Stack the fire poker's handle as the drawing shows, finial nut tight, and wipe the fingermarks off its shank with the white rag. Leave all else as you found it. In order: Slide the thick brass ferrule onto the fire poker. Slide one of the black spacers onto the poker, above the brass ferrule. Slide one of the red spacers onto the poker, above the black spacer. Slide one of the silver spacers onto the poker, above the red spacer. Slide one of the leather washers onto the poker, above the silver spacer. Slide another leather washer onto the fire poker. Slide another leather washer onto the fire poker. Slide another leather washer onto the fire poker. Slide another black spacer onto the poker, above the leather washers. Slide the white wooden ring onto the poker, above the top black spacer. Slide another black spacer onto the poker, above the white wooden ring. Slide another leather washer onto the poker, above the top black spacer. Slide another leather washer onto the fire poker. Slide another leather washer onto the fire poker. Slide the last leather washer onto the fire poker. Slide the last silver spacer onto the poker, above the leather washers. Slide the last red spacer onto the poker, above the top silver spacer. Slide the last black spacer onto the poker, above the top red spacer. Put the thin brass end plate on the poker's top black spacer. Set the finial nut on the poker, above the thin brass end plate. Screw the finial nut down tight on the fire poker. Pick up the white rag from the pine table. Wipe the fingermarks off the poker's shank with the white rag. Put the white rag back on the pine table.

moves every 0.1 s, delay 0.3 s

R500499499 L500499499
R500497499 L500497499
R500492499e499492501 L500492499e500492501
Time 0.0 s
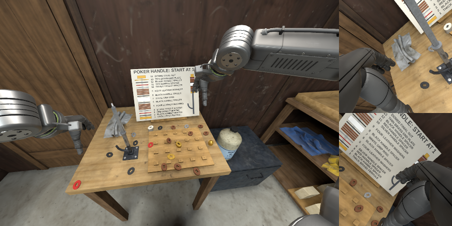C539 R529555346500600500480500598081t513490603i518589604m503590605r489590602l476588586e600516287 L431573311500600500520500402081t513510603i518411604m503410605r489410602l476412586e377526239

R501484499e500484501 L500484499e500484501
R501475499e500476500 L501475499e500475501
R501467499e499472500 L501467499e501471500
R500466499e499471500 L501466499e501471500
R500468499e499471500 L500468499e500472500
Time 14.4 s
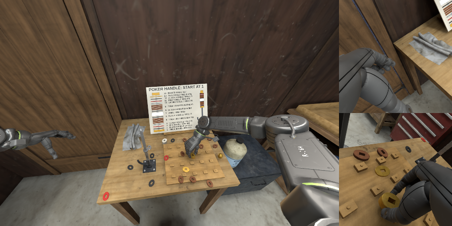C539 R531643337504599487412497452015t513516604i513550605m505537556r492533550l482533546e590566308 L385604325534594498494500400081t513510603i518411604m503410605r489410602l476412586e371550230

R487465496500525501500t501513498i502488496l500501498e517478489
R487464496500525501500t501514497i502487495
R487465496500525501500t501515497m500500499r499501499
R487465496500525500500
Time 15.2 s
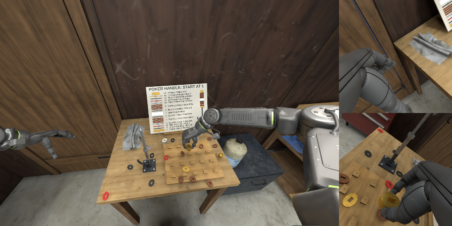C539 R522621336498599487400498502015t513517605i514550605m505538553r491535547l482535543e601552301 L385604325534594498494500400081t513510603i518411604m503410605r489410602l476412586e370549230

R487464496499525501500e503478493
R487464495499524501500e502482494
R487465496500525501500e500486496
R487465496500525500500
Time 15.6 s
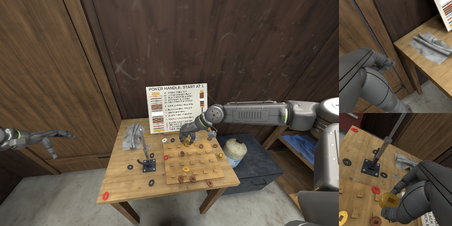C539 R518610335494599488404498529015t513517605i513550605m505538553r491536547l482535543e603544298 L385604325534594498494500400081t513510603i518411604m503410605r489410602l476412586e370549230

R487465496500525500500
R486465496500525500500
R486465496500525501500
R484467496500526501500
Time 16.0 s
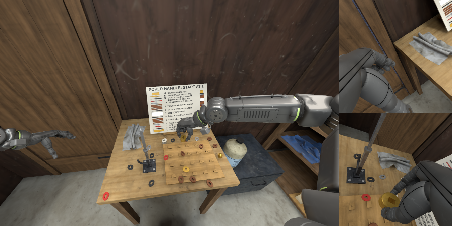C539 R514599334491599490416498554015t513517605i513550605m505538553r492536547l482535543e604539296 L385604325534594498494500400081t513510603i518411604m503410605r489410602l476412586e370550230

R482469495500526500500
R478474494500526500500
R474478493501525500500e465469513
R470482493501525500500e458471516
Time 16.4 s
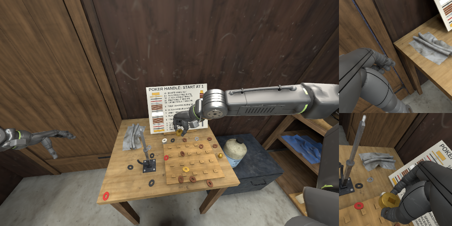C539 R509588333489599493434498575015t513517605i513550605m505538553r492536547l482535543e601533297 L385604325534594498494500400081t513510603i518411604m503410605r489410602l476412586e370550230

R468483492501525500500e452470515
R467485492501525501500e448472514
R467485492501525501500e444469509
R467487492501524501500e442469505
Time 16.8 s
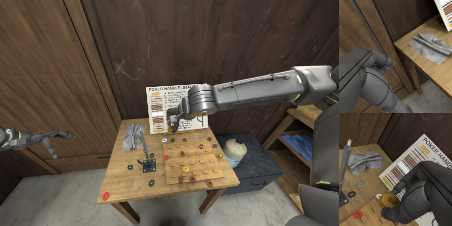C539 R500581331488599496457498590015t513517605i513550605m505538553r492536547l482535543e592524301 L385604325534594498494500400081t513510603i518411604m503410605r489410602l476412586e371550230

R466488492500522500500e440469499
R467491493500518500500e443472495
R470494494500514500500e451479495
R477496496
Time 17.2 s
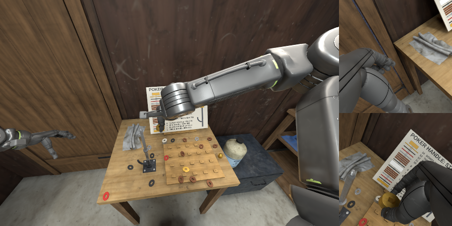C539 R489577329487599501483497599015t513517605i513550605m505538553r492536547l482535543e575514304 L385604325534594498494500400081t513510603i518411604m503410605r489410602l476412586e371550230

R485498498 L502498499
R492499499
R497500499
hold
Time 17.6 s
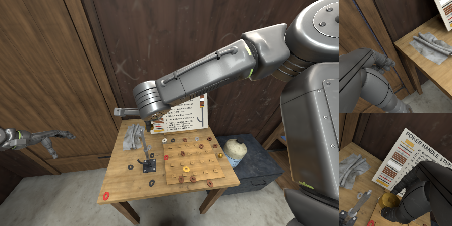C539 R480575328487599502498497600015t513517605i513550605m505538553r492536547l482535543e559506303 L386604325534594498494500400081t513510603i518411604m503410605r489410602l476412586e371550230

hold
hold
hold
R500499499500501500500
R498499500
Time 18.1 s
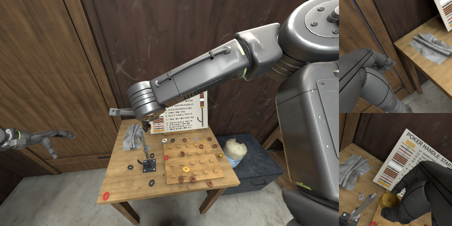C539 R478575328487599502499497600015t513517605i513550605m505538553r492536547l482535543e556506303 L386604325534594498494500400081t513510603i518411604m503410605r489410602l476412586e371550230

R493499500500502500500e488497498
R489499501e482495496
R487499501501502500500
R487500501501502499500
R490502501
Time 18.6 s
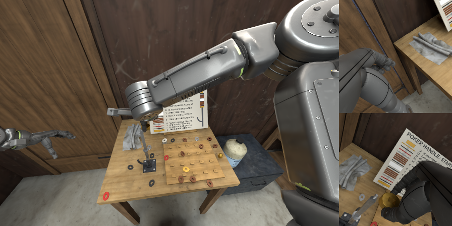C539 R477575328487599502500498600015t513517605i513550605m505538553r492536547l482535543e554506303 L386604325534594498494500400081t513510603i518411604m503410605r489410602l476412586e371549230

R494504501
R498506500500501500500
R500508500
R501511499
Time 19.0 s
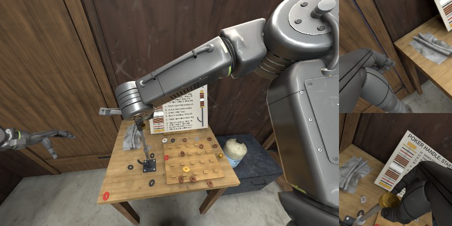C539 R472576329488599503502497600015t513517605i513550605m505538553r492536547l482535543e549505302 L386604325534594498494500400081t513510603i518411604m503410605r489410602l476412586e371550230

R501512499
R501513499
R501513499500500501500
R502514499500500502500
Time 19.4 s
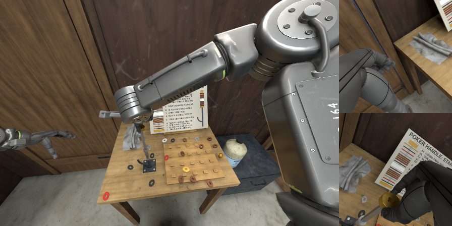C539 R472579329489599503503497600015t513517605i513550605m505538553r492536547l482535543e547506303 L386604325534594498494500400081t513510603i518411604m503410605r489410602l476412586e371549230

R503514499500500505500
R503514499500500508500
R504515498500499512500
R504515499501499515500e515512509
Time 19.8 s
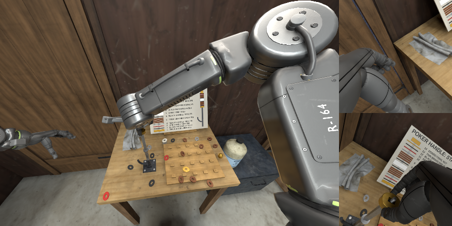C539 R472583329487599503503497600015t513517605i513550605m505538553r492536547l482535543e546508305 L386604325534594498494500400081t513510603i518411604m503410605r489410602l476412586e371549230

R505517499500499516500
R505521499500500516500
R504525499500500514500
R503532498500500511500
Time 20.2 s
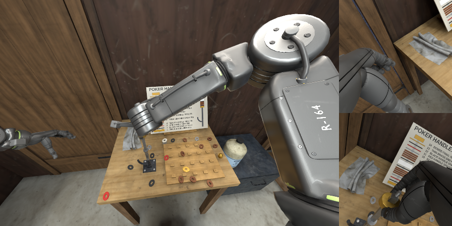C539 R472588329475597504502497600015t512517605i513550605m505538553r492536547l482535543e549511307 L386604325534594498494500400081t513510603i518411604m503410605r489410602l476412586e371550230

R502538498500500508500t502510498i501491497e508543521
R502540498t502506499i501494498m500500501e505549521
R502540499r500500501l500500501
R502534499t502508499i501493498m500499502r500500502
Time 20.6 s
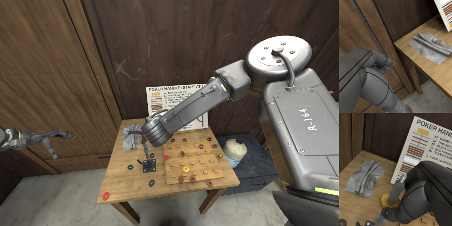C539 R472597329461592504503497600015t512517605i513550605m505538553r492536547l482535543e554519312 L386604325534594498494500400081t513510603i518411604m503410605r489410602l476412586e371550230

R502526499t501507499
R502516499t500509499i501492498
R502509499t501510498i502490497
Rt501511498i502489496m500501499r500500499
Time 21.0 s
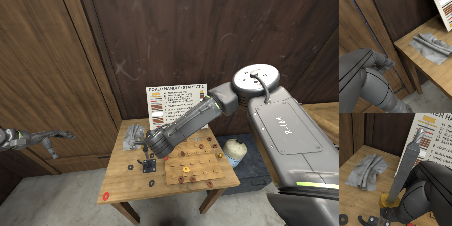C539 R472609329459591503503497600015t514516605i513551606m505537554r492536548l482535544e555533317 L386604325534594498494500400081t513510603i518411604m503410605r489410602l476412586e371550230

R501502499t501512497i502488495l500500499
Rt501514497i502486495
Rm500500499r500500499
hold
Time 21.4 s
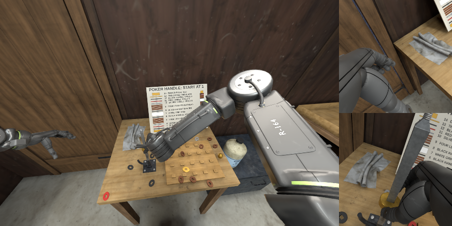C539 R473613329458591504503497600015t513516605i513550605m505537554r492536548l482535544e554536318 L386604325534594498494500400081t513510603i518411604m503410605r489410602l476412586e371550230

hold
R502499499t501511498i502490496
Rt500504500i500497499
R503499499t500499500i500501500
R503499499t500499500i500501500
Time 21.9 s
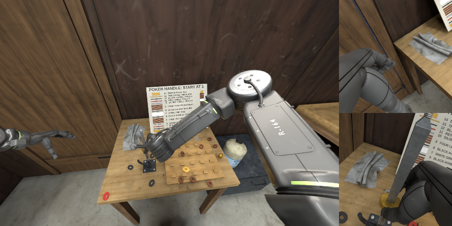C539 R473613329458591504503497600015t513516604i513550605m505538553r492536547l481535543e554537318 L386604325534594498494500400081t513510603i518411604m503410605r489410602l476412586e371550230

R503499499t500498500i500502500
R504499499t500498500
R509498500t500495500i499507500m500500502r500500501l500500501
R516497501500499500500i499511500r500498503
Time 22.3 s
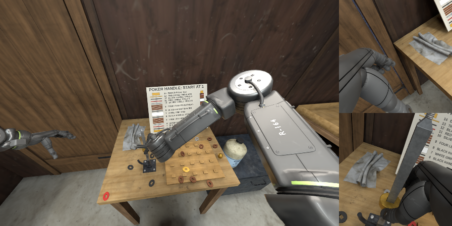C539 R473613329458591504503497600018t513515605i513552606m505538553r492536547l481535543e554537318 L386604325534594498494500400081t513510603i518411604m503410605r489410602l476412586e371550230

R520495506500495500500t500499500m500499506r500499505l501498504e532507498
R521495513500491500500t500502500m500500505r500499503l501497504e538506496
R515495525500484500500t500504500m500500505r500500502l501499504e536501494
R508496536500477500500m500500504r500500502l500500503e528493492
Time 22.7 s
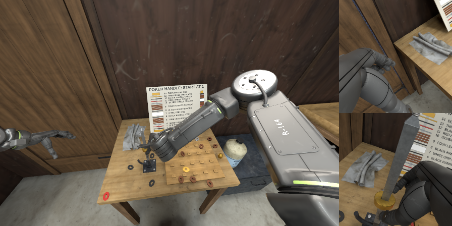C539 R476612329458591503502497600026t513510605i512560606m505538555r492534549l481535544e557536318 L386604325534594498494500400081t513510603i518411604m503410605r489410602l476412586e371550230

R501496544499472500500e517492494
R498496548499470501500r500500502e506491496
R497494543500473501500r500500502l500500501e496490498
R497495535500477502500e486486499
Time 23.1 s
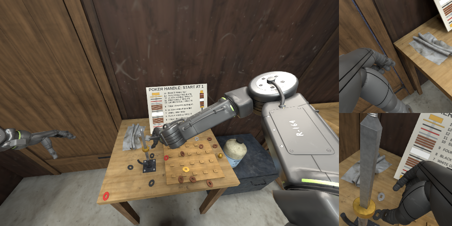C539 R480611337459591495484498599024t513514605i512564606m505537561r492534553l482533549e567537317 L385604325534594498494500400081t513510603i518411604m503410605r489410602l476412586e370549230

R496494529501482502500e480486500
R493494527502485502500e497519506
R495496528502483501500e511549509
R498501529500478500500e513568510
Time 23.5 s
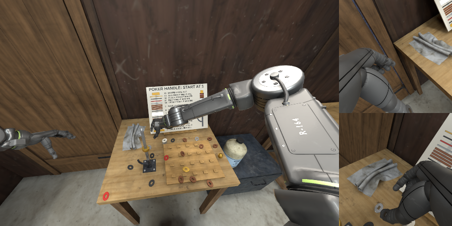C539 R479610349463591482456500590024t513514605i512564606m505537562r492534555l482533550e568533315 L385604325534594498494500400081t513510603i518411604m503410605r489410602l476412586e371550230

R500508525499473501500
R498516514499468502500
R496526500499466503500
R496534487499465503500
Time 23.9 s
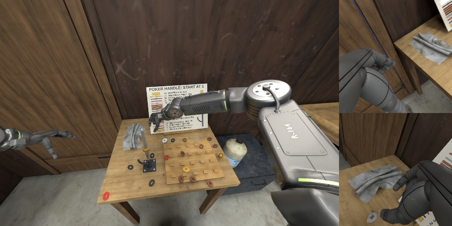C539 R477610359467591476439499579024t513514605i512564606m505537562r492534555l482533550e568543318 L386604325534594498494500400081t513510603i518411604m503410605r489410602l476412586e371550230

R496540478500466502500
R497543474500466502500
R496545473500467501500
R496546474500469501500e463530495
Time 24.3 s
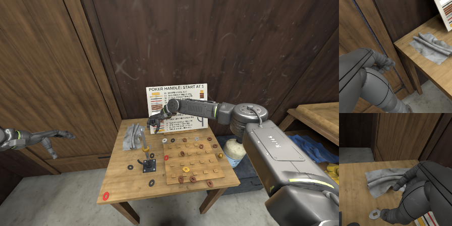C539 R476618359477590464415499552024t513514605i512564606m505537562r492534555l482533550e565562319 L386604325534594498494500400081t513510603i518411604m503410605r489410602l476412586e371550229

R496545477500473501500
R498542481500480501500
R499536485500487500500
R500528490
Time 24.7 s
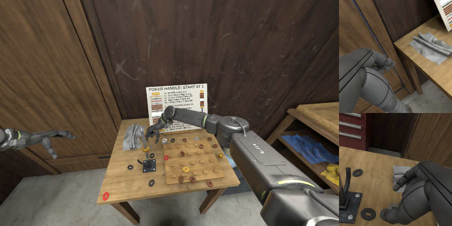C539 R475633351490590457402498519024t513514605i512564606m505537562r492534555l482533550e556575318 L386604325534594498494500400081t513510603i518411604m503410605r489410602l476412586e371550229

R501518494
R501509497
R501504498
hold
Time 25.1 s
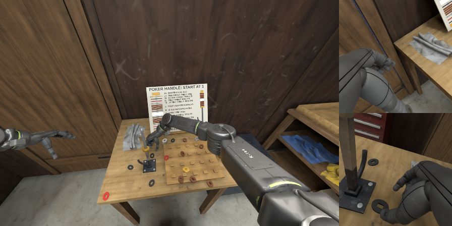C539 R474644347496590456400498504024t513514605i512564606m505537562r492534555l482533550e547582316 L386604325534594498494500400081t513510603i518411604m503410605r489410602l476412586e371550230

hold
hold
hold
Rt500499500i500503500
Rt500492501i500510501
